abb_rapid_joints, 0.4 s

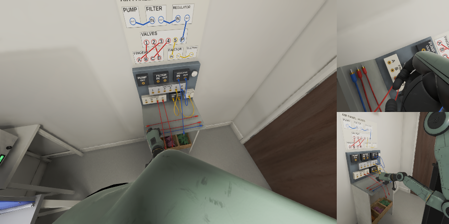R joints 66 -26 130 16 -36 -49, 281 -371 899, 5 -66 -75, 80 -43 43, 11, tips 22 35 129, 24 78 131, 8 52 89, -13 48 80. Torso joints 652. Base. Head -65 52. Camera 61 -68 1625, 26 -56 -79, -91 -42 0
MoveAbsJ [66.1,-25.8,129.8,16.0,-35.6,-48.8], vmax, fine, tool0;
g_MoveTo 10.8;
Set_thumb [22.1,35.1,128.7];
Set_index [23.6,77.6,130.7];
Set_middle [8.3,52.4,89.3];
Set_ring [-13.3,48.2,79.6];
Set_torso [651.6];
Set_base [0.0,0.0,0.0];
Set_head [-65.5,51.9];

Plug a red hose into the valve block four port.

MoveAbsJ [73.2,-27.4,127.2,36.8,-41.2,-83.5], vmax, fine, tool0;
Set_thumb [22.2,34.9,128.7];
Set_index [23.6,78.0,130.7];
Set_middle [8.3,52.4,89.4];
Set_ring [-13.4,48.2,79.7];
Set_base [0.2,0.0,0.0];
Set_head [-65.4,52.0];
